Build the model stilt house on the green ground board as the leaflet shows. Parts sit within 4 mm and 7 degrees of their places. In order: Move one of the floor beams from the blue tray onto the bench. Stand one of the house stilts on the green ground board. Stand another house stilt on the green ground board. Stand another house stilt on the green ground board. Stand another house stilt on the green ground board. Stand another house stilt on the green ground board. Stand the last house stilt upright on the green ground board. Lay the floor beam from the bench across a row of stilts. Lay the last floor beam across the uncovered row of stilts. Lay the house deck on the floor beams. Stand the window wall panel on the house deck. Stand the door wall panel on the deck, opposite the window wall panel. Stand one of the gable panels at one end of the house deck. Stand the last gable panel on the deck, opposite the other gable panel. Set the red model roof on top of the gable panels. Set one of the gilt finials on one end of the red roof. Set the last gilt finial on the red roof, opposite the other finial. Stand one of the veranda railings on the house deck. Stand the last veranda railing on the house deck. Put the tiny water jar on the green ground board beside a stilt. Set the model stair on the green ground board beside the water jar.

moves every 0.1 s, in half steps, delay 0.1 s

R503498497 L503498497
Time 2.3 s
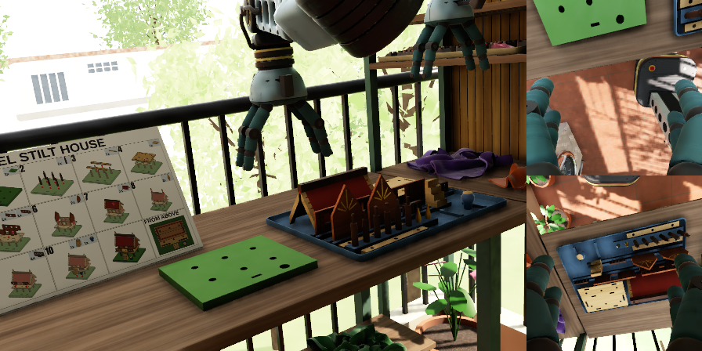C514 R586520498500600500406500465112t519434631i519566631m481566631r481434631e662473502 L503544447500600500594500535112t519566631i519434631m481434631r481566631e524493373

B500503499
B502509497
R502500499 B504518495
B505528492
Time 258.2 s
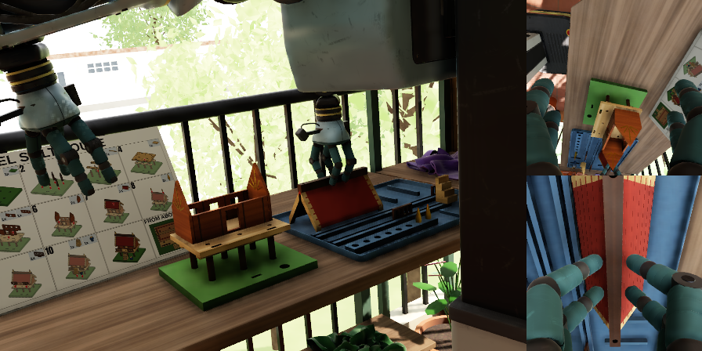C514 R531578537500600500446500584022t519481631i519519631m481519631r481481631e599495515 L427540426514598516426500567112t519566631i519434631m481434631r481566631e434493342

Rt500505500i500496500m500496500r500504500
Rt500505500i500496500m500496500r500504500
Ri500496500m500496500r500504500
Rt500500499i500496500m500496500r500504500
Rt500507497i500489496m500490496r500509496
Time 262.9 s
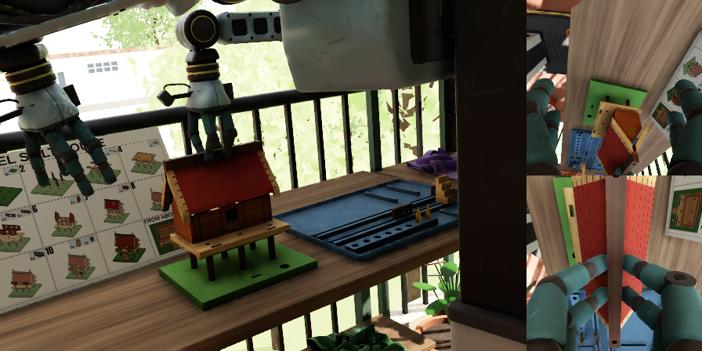C514 R471547482500600501446500584008t519489630i519513631m481512630r481488630e543492507 L427541426514598516426500567112t519566631i519434631m481434631r481566631e434493342

R504506499
R504508499t500518491i500471482m500472483
R503510500
R503510500
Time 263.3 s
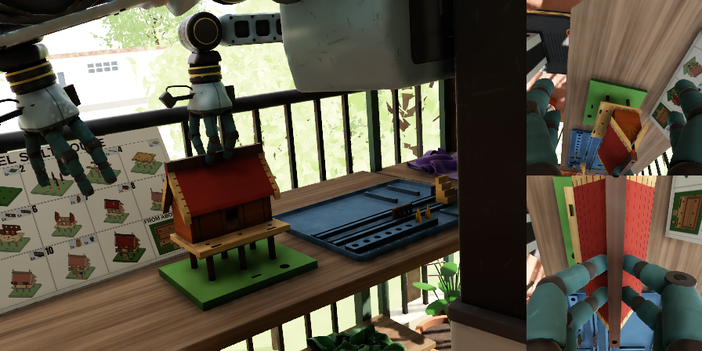C514 R471548482499600501444499583008t519489630i519513630m481512630r481488630e544493507 L427541426514598516426500567112t519566631i519434631m481434631r481566631e434493342

R503510500
R504512499
R504512499
R504512499
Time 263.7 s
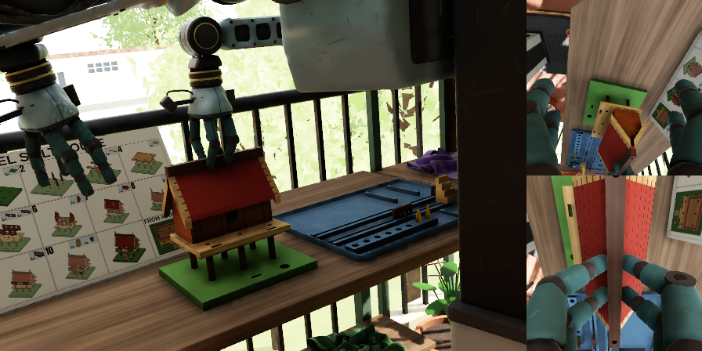C514 R471550482500600501444499583008t519489630i519513630m481512630r481488630e544493507 L427541426514598516426500567112t519566631i519434631m481434631r481566631e434493342

R503510500
R503508500
hold
hold
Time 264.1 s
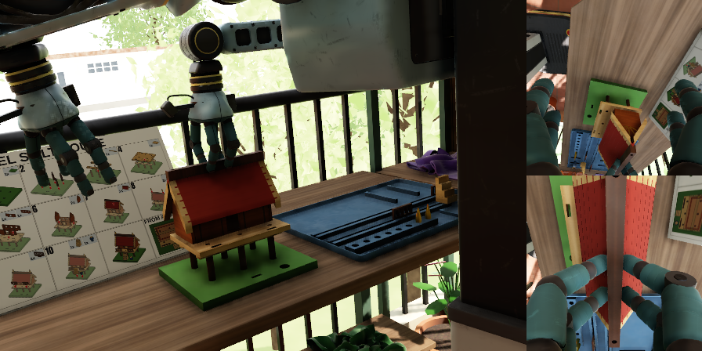C514 R471552482499600501444499583008t519489630i519513630m481512630r481488630e544494507 L427541426514598516426500567112t519566631i519434631m481434631r481566631e434493342

hold
R503502500t500509496i500484492m500485493r500514493
Rt500499500i500499500m500499500r500499500
Rt500498500i500502500m500502500r500498500
Rt500496500i500504500m500504500r500496500
Ri500504500m500504500
hold
R504498499t500498500r500498500
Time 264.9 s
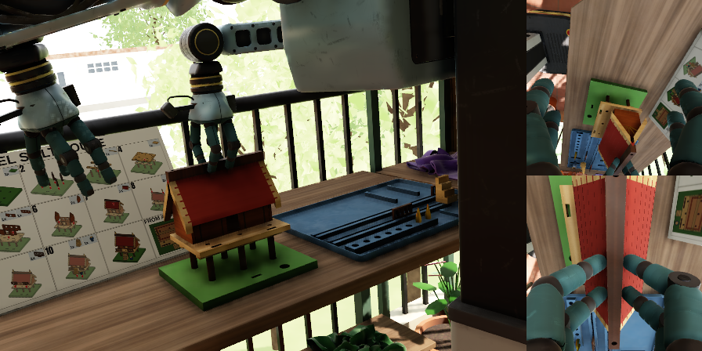C514 R471552482499600501444499583015t519485630i519516631m481516630r481484630e544495507 L427541426514598516426500567112t519566631i519434631m481434631r481566631e434493342

Rt500498500m500501500
R504492499t500498500i500501500m500501500r500498500
R503480500t500498501r500498501
R510460502m500501501
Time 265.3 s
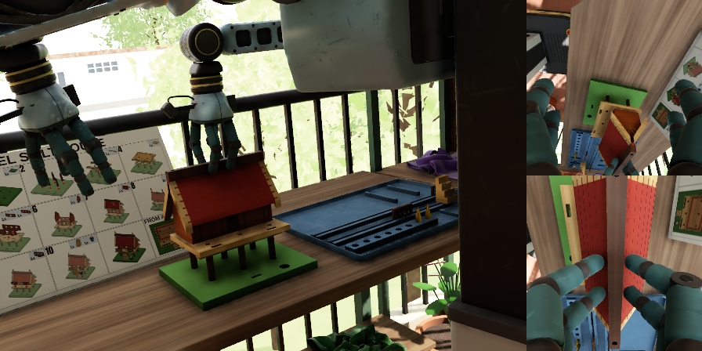C514 R471552482499600501444499583019t519483630i519518631m481518631r481483630e544495507 L427541426514598516426500567112t519566631i519434631m481434631r481566631e434493342

R519440505500502500500
R543434511500506500500t500502499i500497499m500497499r500503499
R571444519500510500500t500507498i500490497m500491497r500509497e556476536
R601464528500514500500t500503499i500497499m500496499r500503499
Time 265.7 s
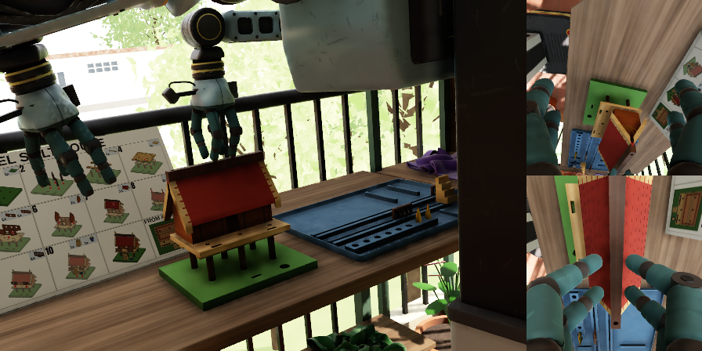C514 R473545483499600501445499584021t519481631i519518631m481518631r481481631e546492509 L427541426514598516426500567112t519566631i519434631m481434631r481566631e434493342

R629482536500518500500t500499501i500502501m500502501r500499501
R648494540499520498500
R661504543499522498500
R666520543500524497500
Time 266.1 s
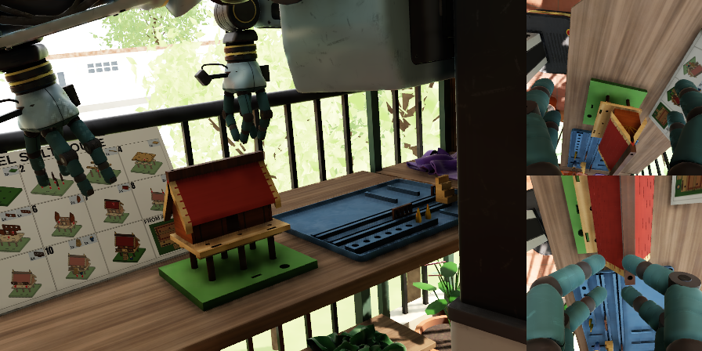C514 R490540488498600501452498588017t519483631i519516630m481516631r481484631e562490516 L427541426514598516426500567112t519566631i519434631m481434631r481566631e434493342

R668542542500524497500
R668564542499524496500e677490488
R668582542497524497500
R668594542497524497500
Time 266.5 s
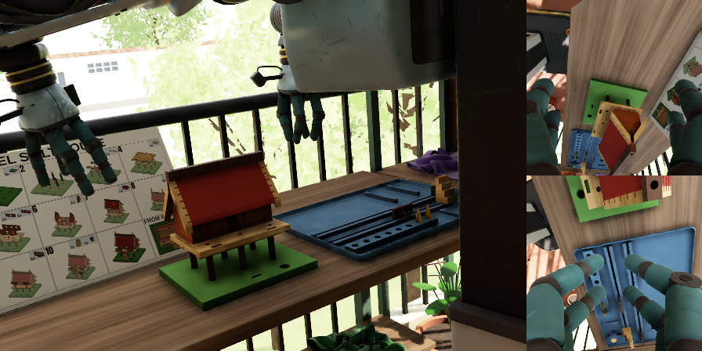C514 R516545495499600501464498593019t519483631i519518631m481517631r481483631e589490518 L427540426514598516426500567112t519566631i519434631m481434631r481566631e434493342

R668600542499524498500
R668600542500524497500
R668600542502524499500
R665600542500522497500
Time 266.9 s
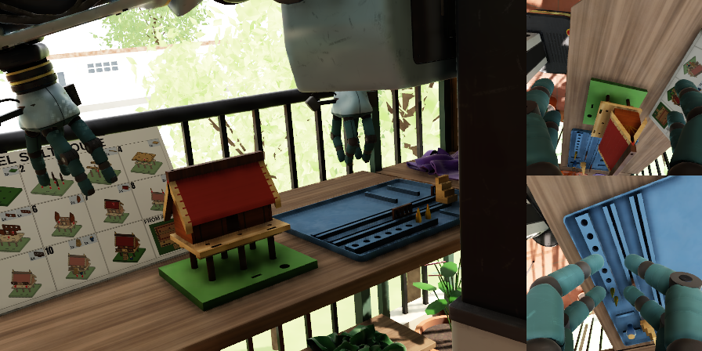C514 R541561502499600500476500597019t519483631i519518631m481517631r481483631e616487509 L427540426514598516426500567112t519566631i519434631m481434631r481566631e434493342

R665600542500522500500
R654596541500520500500
R639588535502518499500
R611572527502516499500
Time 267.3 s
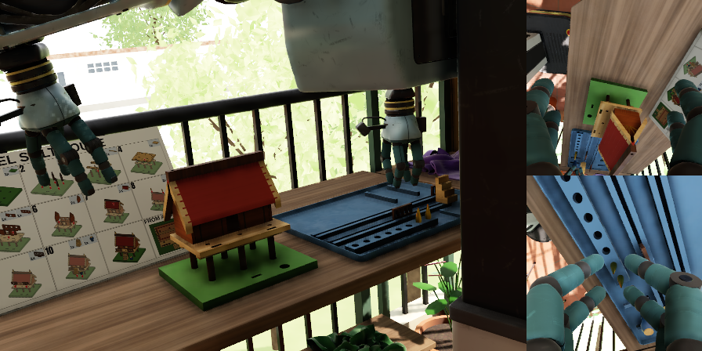C514 R566577508499600500488500599019t519483631i519518631m481517631r481483631e630479499 L427540426514598516426500567112t519566631i519434631m481434631r481566631e434493343

R581550519
R551530512502508499500
hold
hold
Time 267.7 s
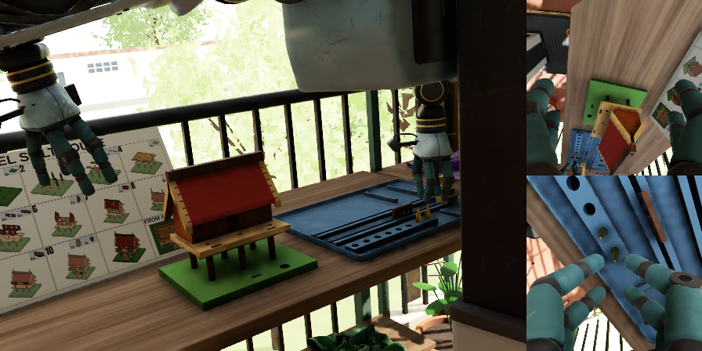C514 R581586512500600500495500600019t519483631i519518631m481517631r481483631e632477496 L427540426514598516426500567112t519566631i519434631m481434631r481566631e434493343

hold
hold
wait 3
R497500497
hold
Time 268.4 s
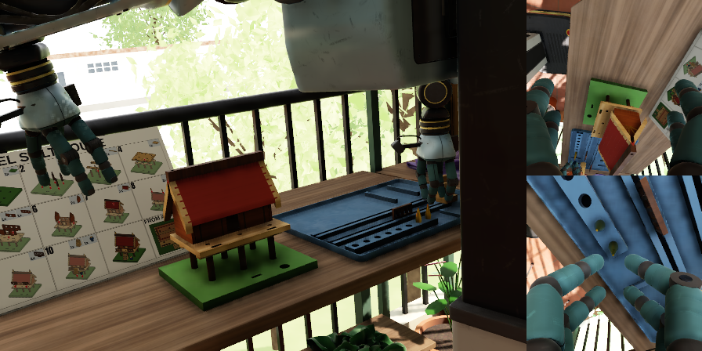C514 R583587513500600500496500600019t519483631i519518631m481517631r481483631e633477496 L427540426514598516426500567112t519566631i519434631m481434631r481566631e434493343

hold
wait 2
R500506497
R502516499
R502534499
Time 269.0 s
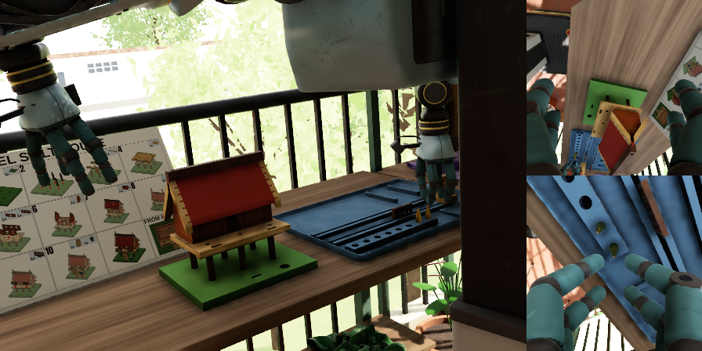C514 R582588512500600500496500600019t519483631i519518631m481517631r481483631e632477496 L427540426514598516426500567112t519566631i519434631m481434631r481566631e434493343

R502546499498500501500
R499546498
R502536499
R500522497
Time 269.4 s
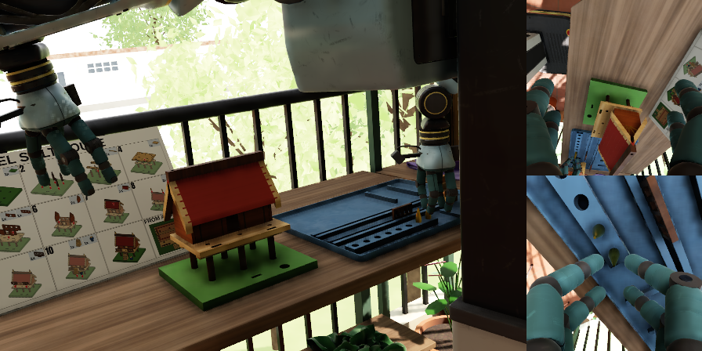C514 R582594512500600500496500600019t519483631i519518631m481517631r481483631e630480499 L427540426514598516426500567112t519566631i519434631m481434631r481566631e434493343

hold
R500504497
Rt500506500i500495500m500495500r500505500
hold
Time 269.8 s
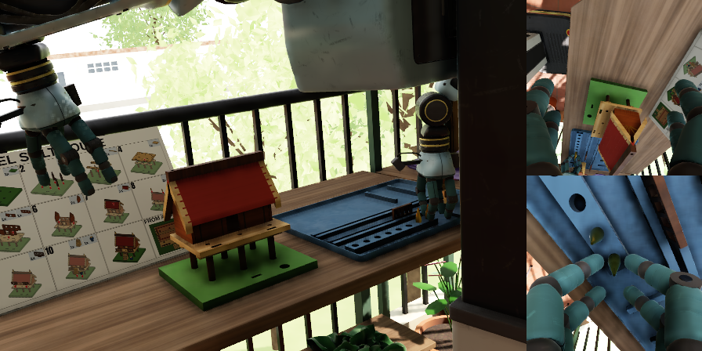C514 R582596512500600500496500600019t519483631i519518631m481517631r481483631e629482500 L427540426514598516426500567112t519566631i519434631m481434631r481566631e434493343

Rt500506500m500495500r500505500
Rt500506500i500495500m500495500r500505500
Rt500501500i500500499m500495500r500505500
Ri500500499m500495500r500505500
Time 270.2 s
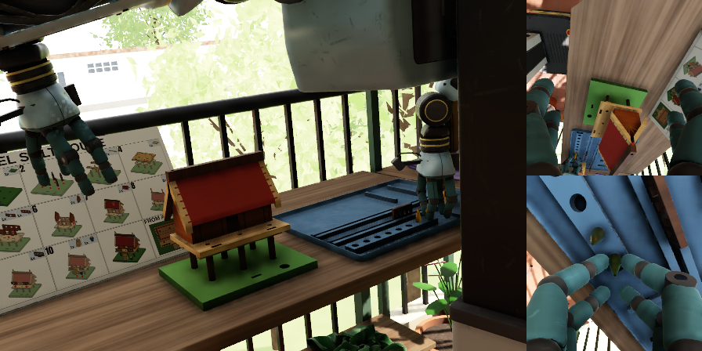C514 R582596512500600499496501600010t519488632i519514631m481512631r481488631e629482500 L427540426514598516426500567112t519566631i519434631m481434631r481566631e434493343

Rt500500499m500495500r500505500
Rm500495500r500505500
Rt500506498i500494498m500495497r500505497
Rt500510496i500488495m500490494r500510494
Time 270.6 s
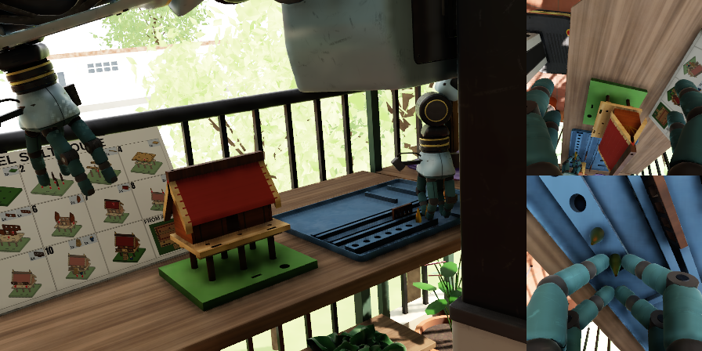C514 R582596512500600499496501600011t519488631i519515631m481507631r481493631e629482500 L427540426514598516426500567112t519566631i519434631m481434631r481566631e434493343

Rt500512495i500483493m500485491r500514491
Rm500486493r500514493
Rr500513493
hold
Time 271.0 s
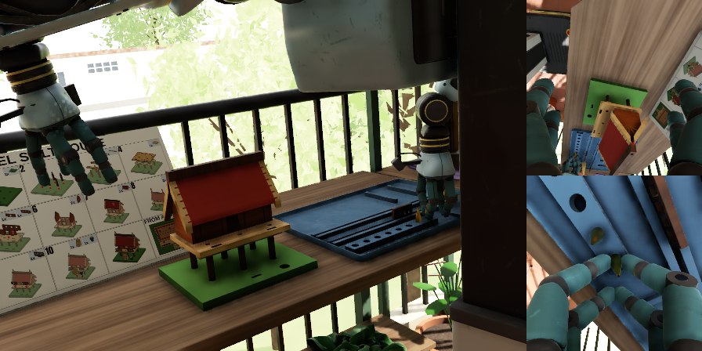C514 R582597512500600500496500600007t519490631i519513630m481506630r481495630e629482500 L427540426514598516426500567112t519566631i519434631m481434631r481566631e434493343

hold
hold
hold
R503500500
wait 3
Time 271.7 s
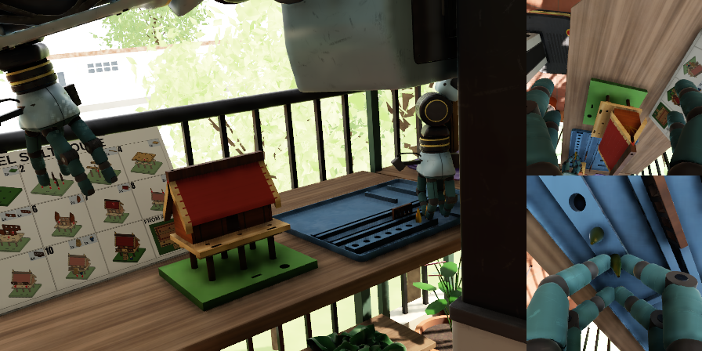C514 R582596512500600500496500600007t519490631i519513630m481506630r481495630e629482500 L427540426514598516426500567112t519566631i519434631m481434631r481566631e434493343

R502486499
R499466498
R485434494
R467404488
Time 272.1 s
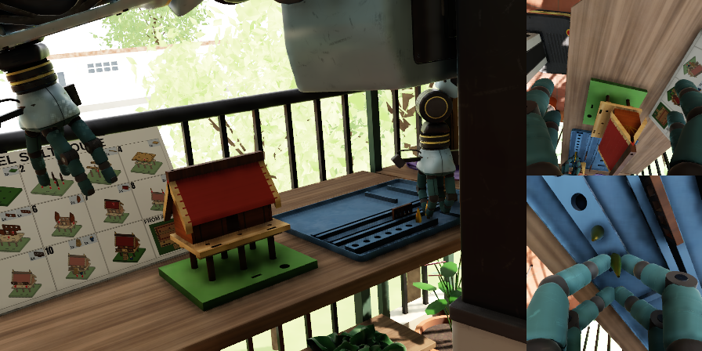C514 R582594512500600500496500600007t519490631i519513630m481506630r481495630e630481499 L427540426514598516426500567112t519566631i519434631m481434631r481566631e434493343

R437380477
R406368469
R371362464500498500500
R346360465
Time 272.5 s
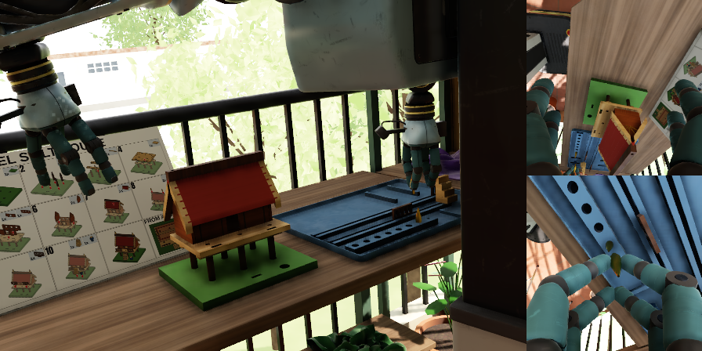C514 R572576509499600500496500600007t519490631i519513630m481506630r481495630e633476496 L427540426514598516426500567112t519566631i519434631m481434631r481566631e434493343

R328358459
R324358451e384554589
R331366435e360548591
R342378423e336534585
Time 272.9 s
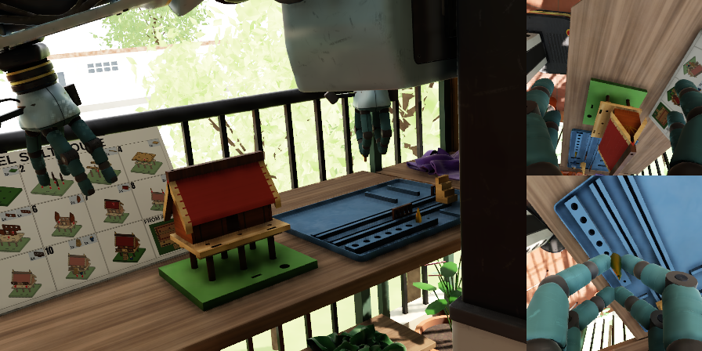C514 R546554504499600499496500600007t519490631i519513630m481506630r481495630e623482505 L427540426514598516426500567112t519566631i519434631m481434631r481566631e434493343

R345408421e317528572
R341438425
R336466431
R331484435
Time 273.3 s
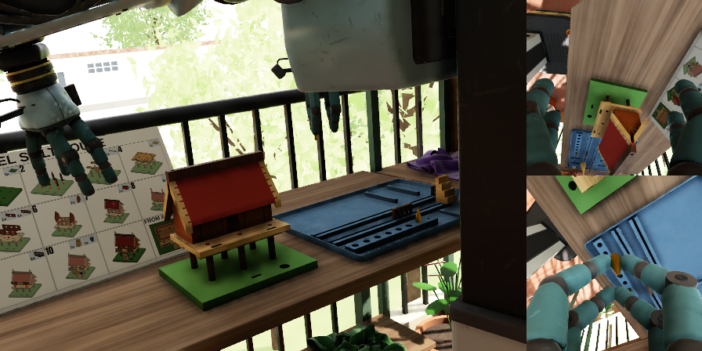C514 R521541493500600500496500600007t519490631i519513630m481506630r481495630e597488517 L427540426514598516426500567112t519566631i519434631m481434631r481566631e434493342

R330494436
R330498436500498503500e317508468
R331498435
R333498437
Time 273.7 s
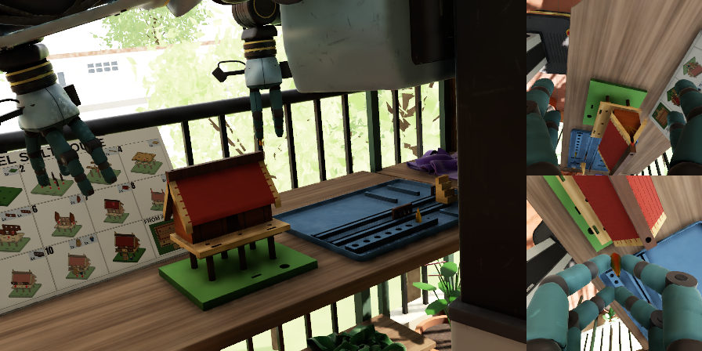C514 R494540483501600499495501600007t519490631i519513630m481506630r481495630e566491517 L427541426514598516426500567112t519566631i519434631m481434631r481566631e434493342

R338498440
R349500444
R372504453
R401508463
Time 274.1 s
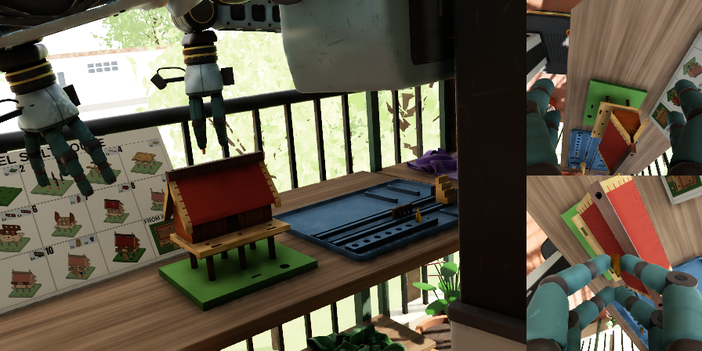C514 R469540475501600499495501600007t519490631i519513630m481506630r481495630e541490506 L427541426514598516426500567112t519566631i519434631m481434631r481566631e434493342

R435514476
R464518485
hold
hold
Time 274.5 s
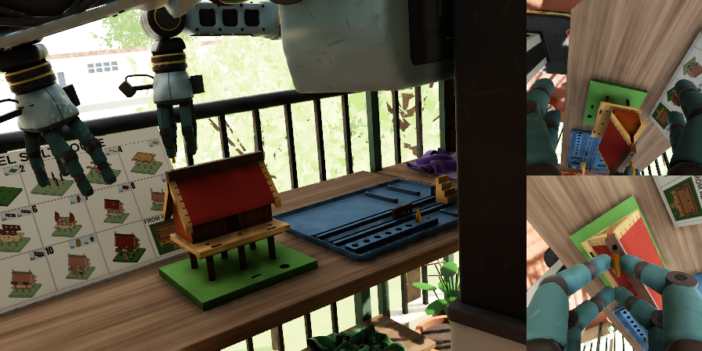C514 R458542471500600499495501600007t519490631i519513630m481506630r481495630e531490497 L427541426514598516426500567112t519566631i519434631m481434631r481566631e434493342

hold
R502500499
R502500499
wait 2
R504500499498500501500
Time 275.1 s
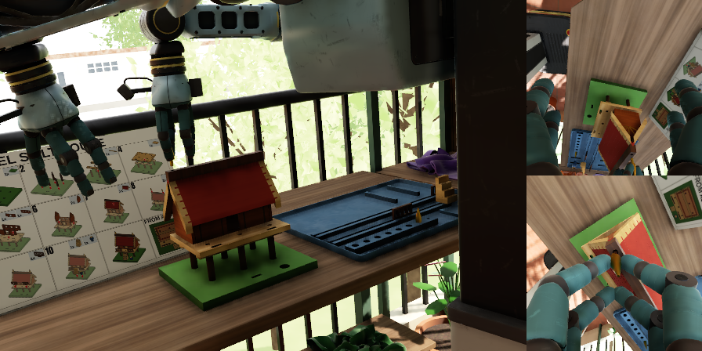C514 R457543470499600500495500600007t519490631i519513630m481506630r481495630e530491496 L427541426514598516426500567112t519566631i519434631m481434631r481566631e434493342

R504500499496500501500
R504504499
R504506499
R503508500498500501500
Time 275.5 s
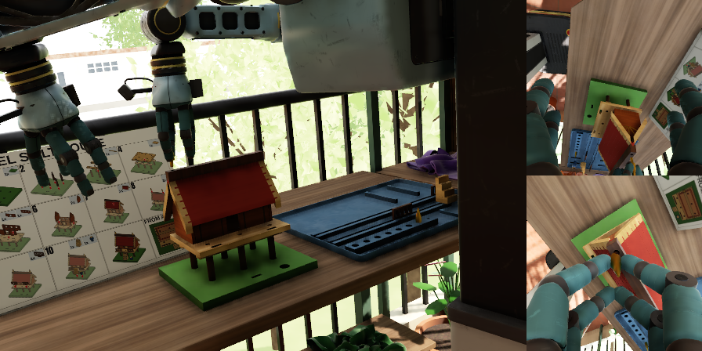C514 R457543470499600498495502600007t519490631i519513630m481506630r481495630e531491496 L427541426514598516426500567112t519566631i519434631m481434631r481566631e434493342

R503508500
R503506500
R503506500
hold
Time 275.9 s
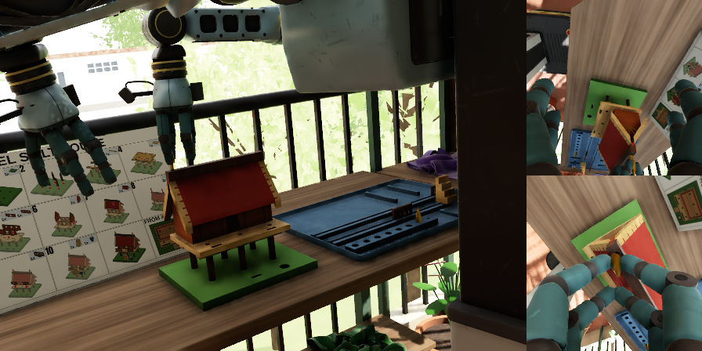C514 R457544470499600497495502600007t519490631i519513630m481506630r481495630e531492496 L427541426514598516426500567112t519566631i519434631m481434631r481566631e434493342

R504504499
hold
R504504499
R503498500
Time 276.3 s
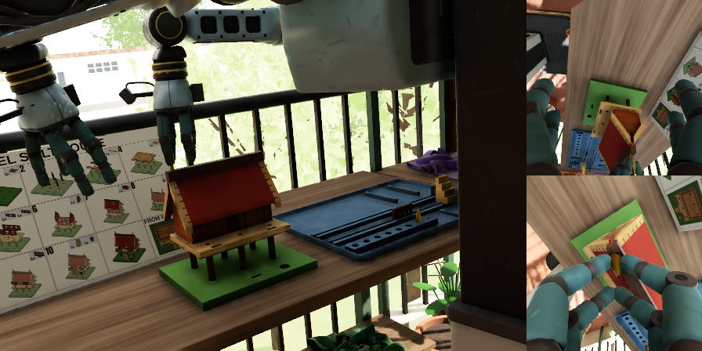C514 R457545470498600497495502600007t519490630i519513630m481506630r481495630e531492496 L427540426514598516426500567112t519566631i519434631m481434631r481566631e434493342

hold
hold
hold
hold
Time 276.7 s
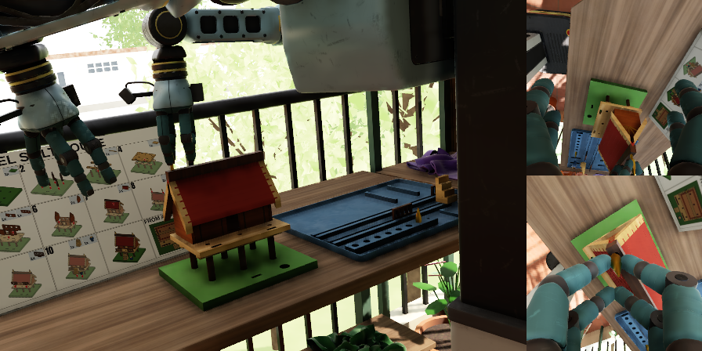C514 R457545470499600497495503600007t519490630i519513630m481506630r481495630e531492496 L427541426514598516426500567112t519566631i519434631m481434631r481566631e434493342

hold
R504496499504500499500
R504492499510500499500
R503492497514498498500
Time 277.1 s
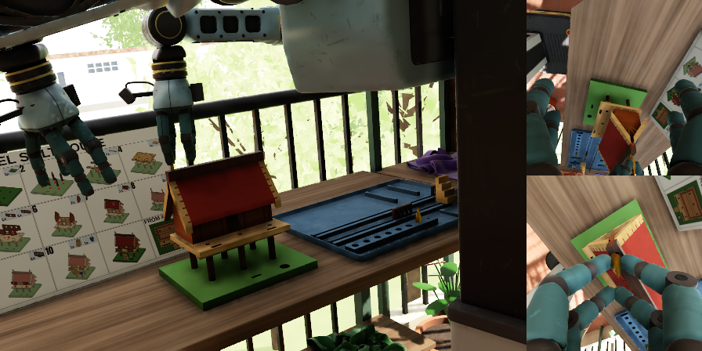C514 R457544470499600498495502600007t519490630i519513630m481506630r481495630e531492496 L427541426514598516426500567112t519566631i519434631m481434631r481566631e434493342

R503494497519498497500
hold
R503500500510500499500
R503500500
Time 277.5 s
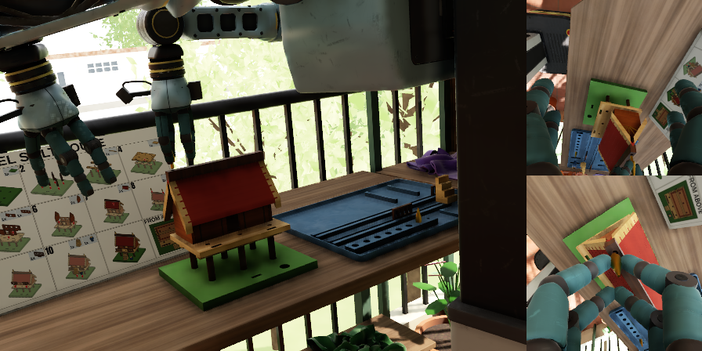C514 R457544470500600507494493600007t519490630i519513630m481506630r481495630e529490495 L427541426514598516426500567112t519566631i519434631m481434631r481566631e434493342

hold
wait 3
Rt500509496i500483492
R506498501
hold
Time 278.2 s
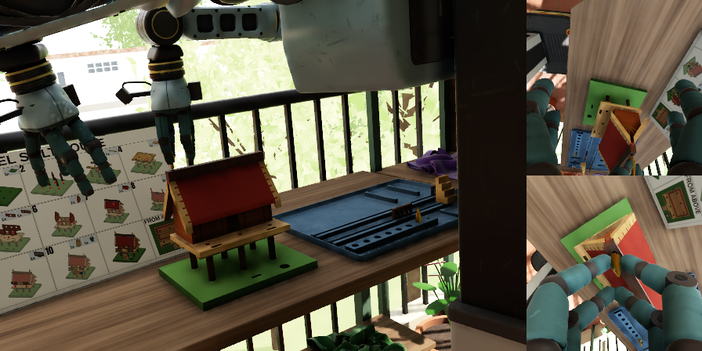C514 R457544470500600508494492599007t519490630i519513630m481506630r481495630e529490495 L427541426514598516426500567112t519566631i519434631m481434631r481566631e434493342

hold
hold
R504500499
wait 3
R502500499
R500502500
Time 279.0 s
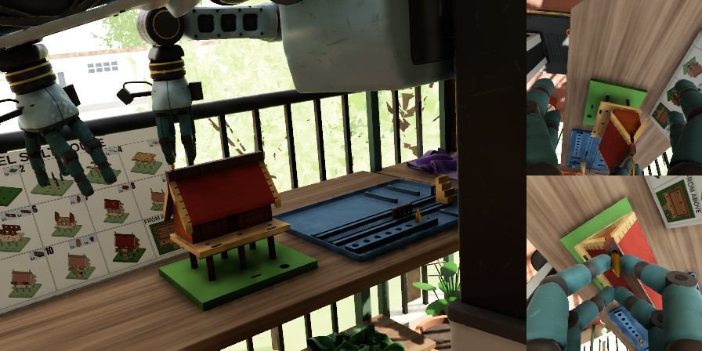C514 R458544470500600508494492599007t519490630i519513630m481506630r481495630e529490495 L427541426514598516426500567112t519566631i519434631m481434631r481566631e434493342

hold
R503504500
hold
R504504499
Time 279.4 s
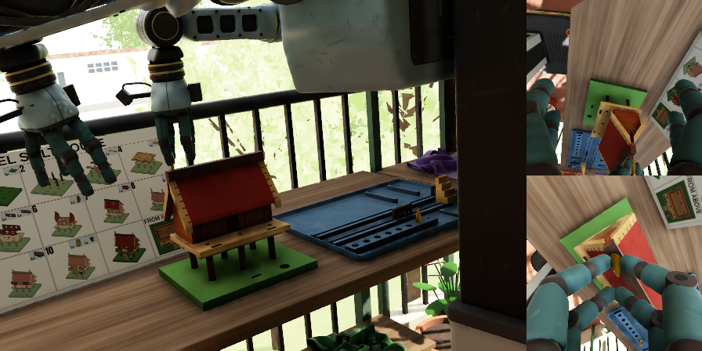C514 R457544470500600508494492599007t519490630i519513630m481506630r481495630e529491494 L427541426514598516426500567112t519566631i519434631m481434631r481566631e434493342

R503504500
hold
R503504500
hold
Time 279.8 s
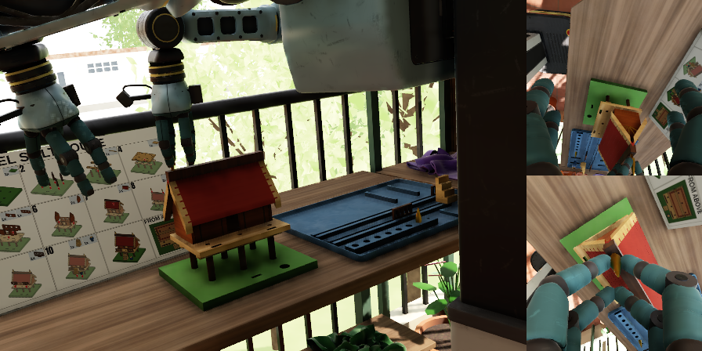C514 R457545470500600508494492600007t519490630i519513630m481506630r481495630e529491494 L427541426514598516426500567112t519566631i519434631m481434631r481566631e434493342

R504502499
R504504499
R503508500
R503510500
